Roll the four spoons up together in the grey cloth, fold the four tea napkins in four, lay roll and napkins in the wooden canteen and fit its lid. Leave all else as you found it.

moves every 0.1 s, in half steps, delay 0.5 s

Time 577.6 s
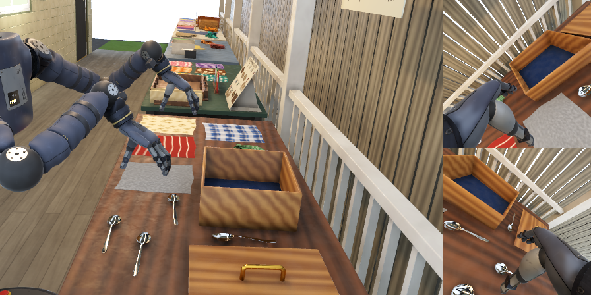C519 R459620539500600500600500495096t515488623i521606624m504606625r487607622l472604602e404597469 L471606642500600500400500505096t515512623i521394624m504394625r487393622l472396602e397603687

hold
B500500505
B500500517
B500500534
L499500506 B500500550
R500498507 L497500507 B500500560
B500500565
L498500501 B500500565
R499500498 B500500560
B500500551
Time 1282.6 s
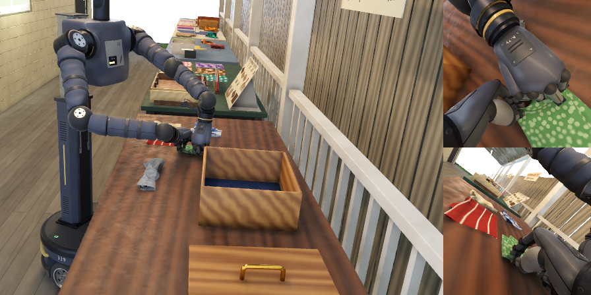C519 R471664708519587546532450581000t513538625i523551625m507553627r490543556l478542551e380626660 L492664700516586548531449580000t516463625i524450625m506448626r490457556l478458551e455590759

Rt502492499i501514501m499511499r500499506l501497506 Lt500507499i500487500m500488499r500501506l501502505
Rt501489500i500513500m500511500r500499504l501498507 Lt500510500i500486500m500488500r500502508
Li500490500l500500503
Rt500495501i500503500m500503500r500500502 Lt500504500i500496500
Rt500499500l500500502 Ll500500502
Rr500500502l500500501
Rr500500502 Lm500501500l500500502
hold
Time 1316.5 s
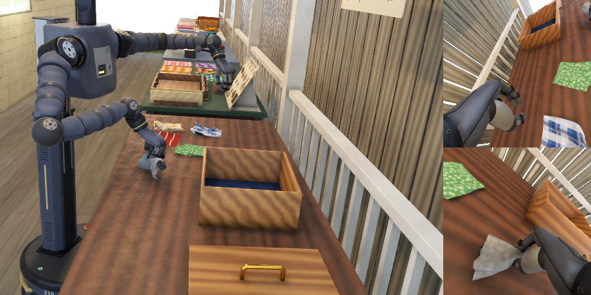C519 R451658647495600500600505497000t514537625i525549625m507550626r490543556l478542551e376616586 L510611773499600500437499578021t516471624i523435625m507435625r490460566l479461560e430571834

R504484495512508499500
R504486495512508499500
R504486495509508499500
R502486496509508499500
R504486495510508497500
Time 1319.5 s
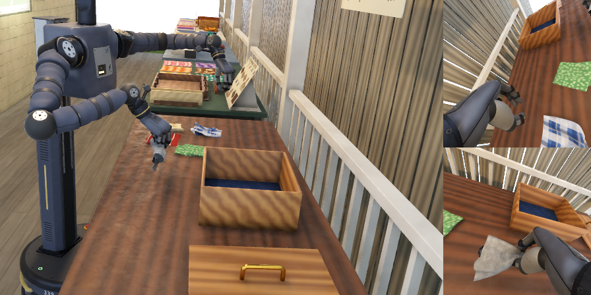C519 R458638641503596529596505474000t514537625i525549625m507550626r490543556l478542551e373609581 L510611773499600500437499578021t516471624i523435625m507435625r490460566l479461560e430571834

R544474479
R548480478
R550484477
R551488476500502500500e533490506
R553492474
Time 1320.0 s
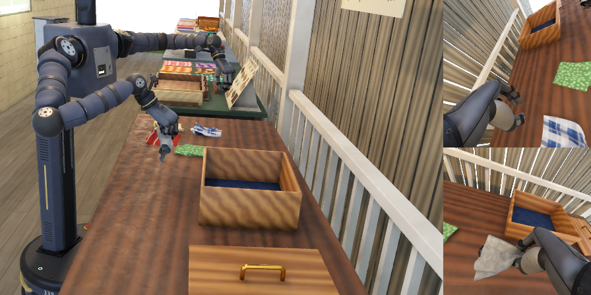C519 R465628637503595530596505473000t514537625i525549625m507550626r490543556l478542551e380606581 L510611773499600500437499578021t516471624i523435625m507435625r490460566l479461560e430571834

R554494476
R554494476
R553492474
R553492474
R554492476
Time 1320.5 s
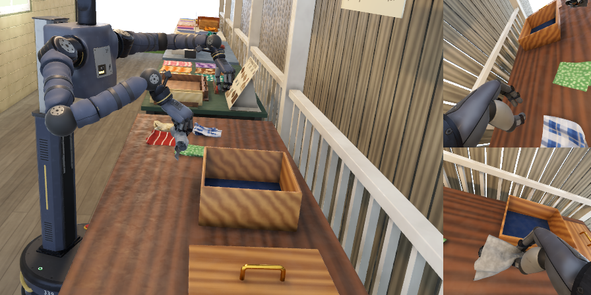C519 R479623631503595530596506472000t514537625i525549625m507550626r490543556l478542551e389605583 L510611773499600500437499578021t516471624i523435625m507435625r490460566l479461560e430571834

R554494476
R554494476
R553494474499502498500
R553492474
R554492476
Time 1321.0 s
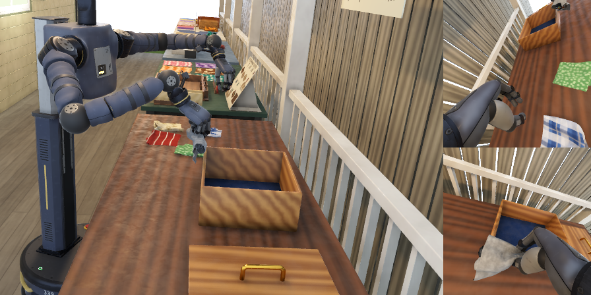C519 R494621624503595530596506472000t514537625i525549625m507550626r490543556l478542551e399603586 L511611773499600500437499578021t516471624i523435625m507435625r490460566l479461560e430571834

R554492476
R553496477
R550502477
R545514480
R540522484
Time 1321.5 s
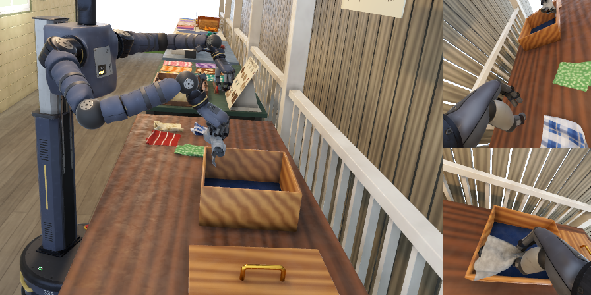C519 R508620617503595530596505472000t514537625i525549625m507550626r490543556l478542551e410600592 L511611773499600500437499578021t516471624i523435625m507435625r490460566l479461560e430571834

R532532489500502500500
R524536493
R515540497
R509540499
R507540500
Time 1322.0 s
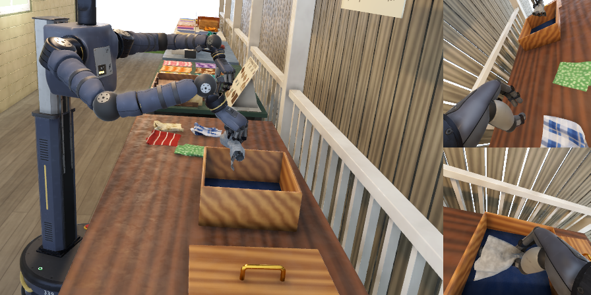C519 R522620611503595530596505472000t514537625i525549625m507550626r490543556l478542551e421595599 L511611773499600500437499578021t516471624i523435625m507435625r490460566l479461560e430571834

R507536500
R506536501
R503536500
R503534500
R503530500
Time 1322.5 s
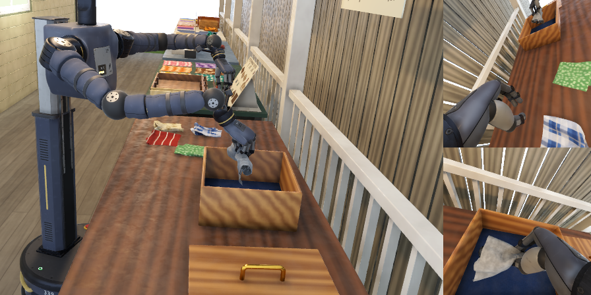C519 R530632608503595530596506471000t514537625i525549625m507550626r490543556l478542551e425596605 L511611773499600500437499578021t516471624i523435625m507435625r490460566l479461560e430571834

R502530499
R500530500
R500528500
R500526500
R498520501
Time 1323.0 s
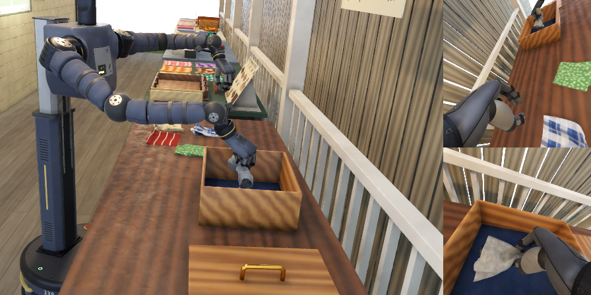C519 R531642608503595530596506471000t514537625i525549625m507550626r490543556l478542551e427599608 L511611773499600500437499578021t516471624i523435625m507435625r490460566l479461560e430571834

R498516501
R500512500
R500510500
hold
hold
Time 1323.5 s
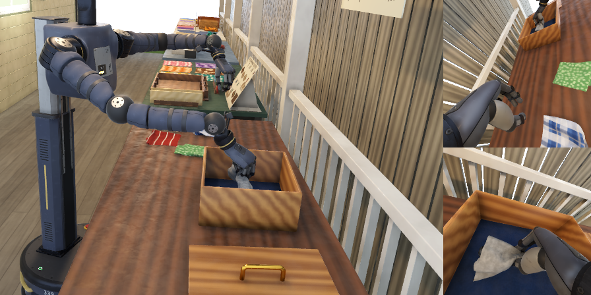C519 R532651608503595530596506471000t514537625i525549625m507550626r490543556l478542551e427601611 L511611773499600500437499578021t516471624i523435625m507435625r490460566l479461560e430571834

hold
R499498498
hold
hold
hold
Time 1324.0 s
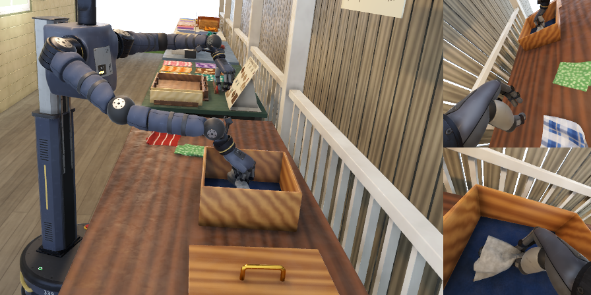C519 R532654608503595530596506471000t514537625i525549625m507550626r490543556l478542551e428602612 L511611773499600500437499578021t516471624i523435625m507435625r490460566l479461560e430571834

hold
hold
hold
R500500500
R497504500501500502500
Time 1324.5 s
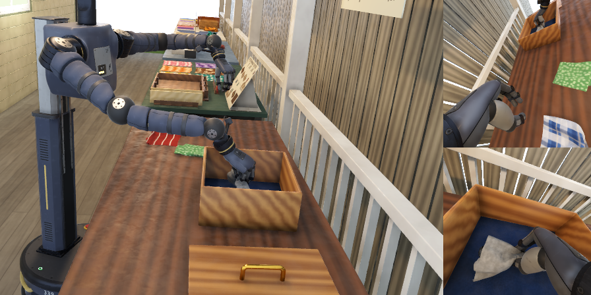C519 R532654608504595530596505471000t514537625i525549625m507550626r490543556l478542551e428602612 L511611773499600500437499578021t516471624i523435625m507435625r490460566l479461560e430571834

R496506501503500500500
R496508501504500502500
R496510501504500502500
R496508501504500502500
R496508501504500502500
R496508501504500502500
R496508501504500502500
R494508499
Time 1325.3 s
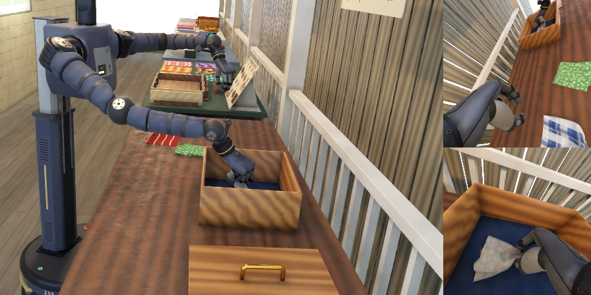C519 R531656608503595531595507471000t514537625i525549625m507550626r490543556l478542551e428602612 L511611773499600500437499578021t516471624i523435625m507435625r490460566l479461560e430571834

R494508499502500503500
R493508500503500505500
R493506500
R492506499502502503500
R492506499503502505500
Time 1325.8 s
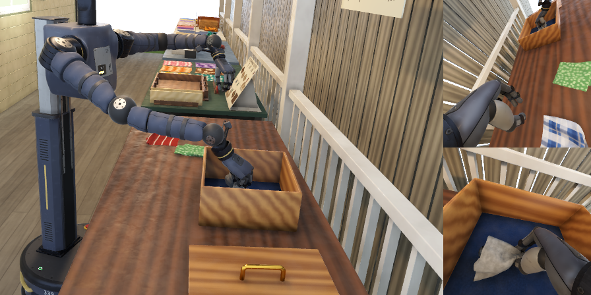C519 R530659609501594535595510471000t514537625i525549625m507550626r490543556l478542551e428602614 L511611773499600500437499578021t516471624i523435625m507435625r490460566l479461560e430571834

R492506499
R493504500502500503500
R490504500502500506500
R490502500
R489504498501500504500
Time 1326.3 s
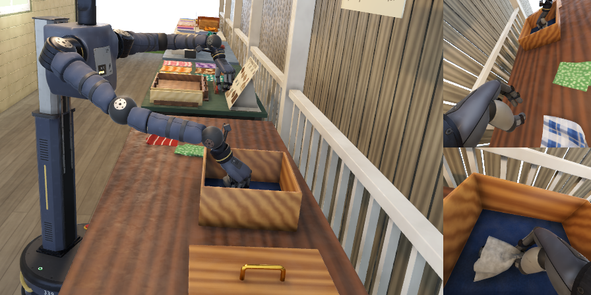C519 R528661609498593537595513471000t514537625i525549625m507550626r490543556l478542551e428602614 L511611773499600500437499578021t516471624i523435625m507435625r490460566l479461560e430571834

R489504498502500506500
R491502501
R491504501502500503500
R490504500502500506500
R492502499
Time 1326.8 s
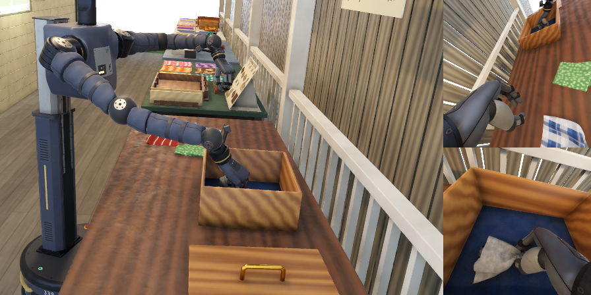C519 R526663609495592539594518471000t514537625i525549625m507550626r490543556l478542551e428602614 L511611773499600500437499578021t516471624i523435625m507435625r490460566l479461560e430571834

R493502500501498504500
R494502499
hold
hold
hold
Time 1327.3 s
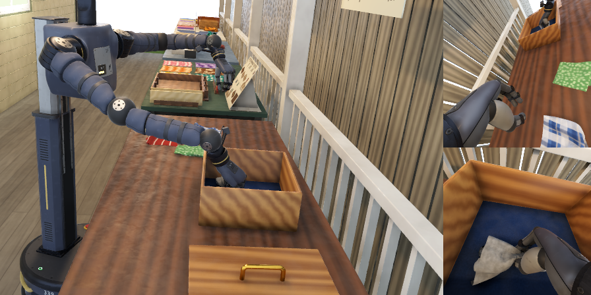C519 R523664609490591540593523471000t514537625i525549625m507550626r490543556l478542551e428603613 L510611773499600500437499578021t516471624i523435625m507435625r490460566l479461560e430571834

R498502501t503519493i496491496m499491495l500500501
Rt502507497i499503500m500503498r500498502l500500502
Rt501490499i501517501m500517500r500498506l501498507
R500500500t501481500i500524500m500519500l501498505
Rt501478501m499525501r500499505l500499503
Rt500487501i499514499m498522501l500500502
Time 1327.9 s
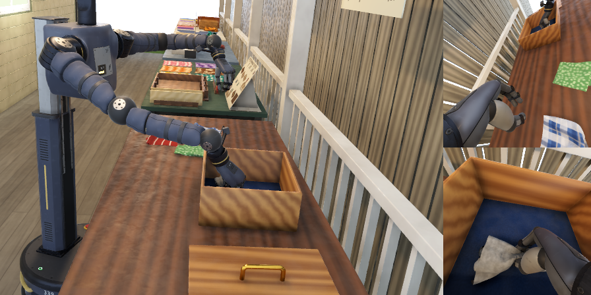C519 R522665608488591540593524472000t514537625i525549625m507550626r490543556l478542551e428602613 L510611773499600500437499578021t516471624i523435625m507435625r490460566l479461560e430571834

Ri499505500m498519501r500500502
Rm498516502r500500502
Rm499513502r500500502l500500502
Rt500501500r500500502
Rm500510503
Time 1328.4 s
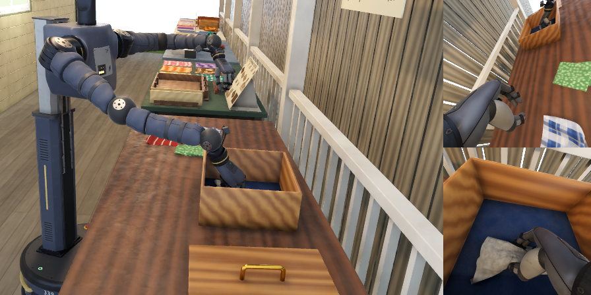C519 R522664609488591540593524472030t515523624i525570626m507565624r490541562l478540556e428602613 L510611773499600500437500578021t516471624i523435625m507435625r490460566l479461560e430571834

Rl501499501
Rm501509504
hold
R497508500m501508504
R498508501501500502500
Rm500508504
hold
R498508501501500502500m500508503
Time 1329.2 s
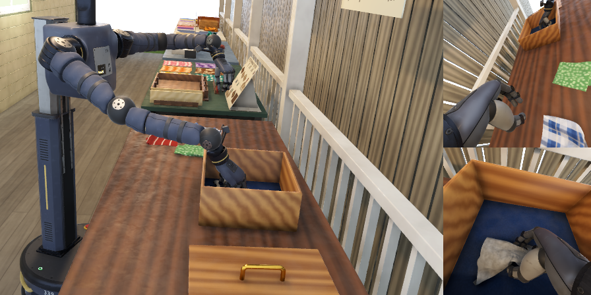C519 R522664609489591540593524472042t515519625i524575626m505577623r490540566l478539560e428602613 L510611773499600500437500578021t516471624i523435625m507435625r490460566l479461560e430571834

hold
hold
Rm501507502
R500508503
hold
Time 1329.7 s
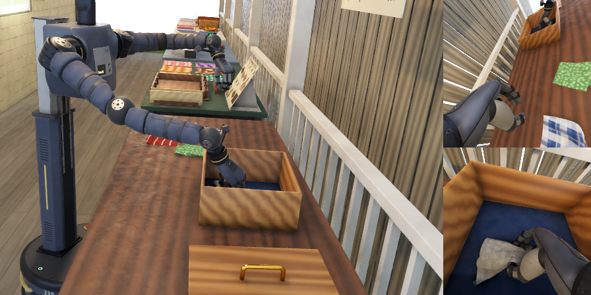C519 R522663608490591540593523472042t515519625i524575626m506576626r490540566l479539560e427602613 L510611773499600500437500578021t516471624i523435625m507435625r490460566l479461560e430571834

hold
Rm500506501
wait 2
R498502501
R498496501
R498488501500498500500m500504501
R500480500499498498500e491496484
R500474500m500496499
R501472502498500497500m500494499
R501472502498498497500m500495499
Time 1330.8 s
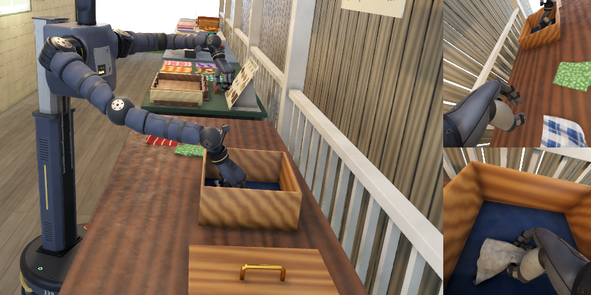C519 R522663609489591540593524472043t515519625i524575626m506578626r490540566l479539560e427603612 L510611773499600500437500578021t516471624i523435625m507435625r490460566l479461560e430571834

R500472503499496498500m500497499
R500466503498496497500
R497464507495496496500
R495460513494494495500
R494456519492490496500
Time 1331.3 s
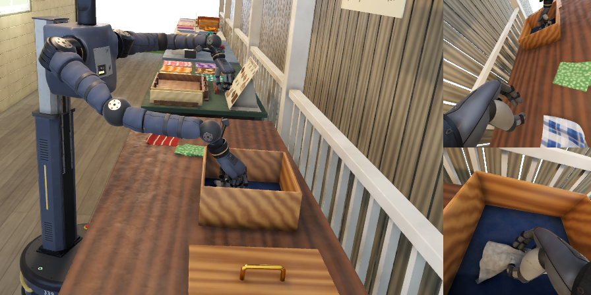C519 R522657609490592539594522472042t515519625i524575626m506577626r490540566l479539560e425602609 L510611773499600500437499578021t516471624i523435625m507435625r490460566l479461560e430571834

R494454522489488495500
R494452526488486494500
R488454528488486494500
R484454533488484494500
R481456538490482493500
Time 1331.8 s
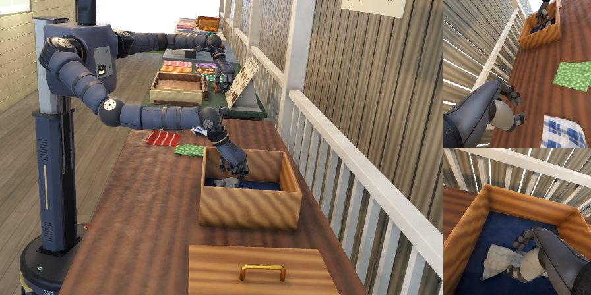C519 R521647611492594534596517476041t515519625i524575626m506575625r490540566l479539560e422602605 L510611773499600500437499578021t516471624i523435625m507435625r490460566l479461560e430571834

R479460542491480494500
R477466546492478496500e492492489
R474468546492480496500
R474470543494482495500
R476476539495482496500
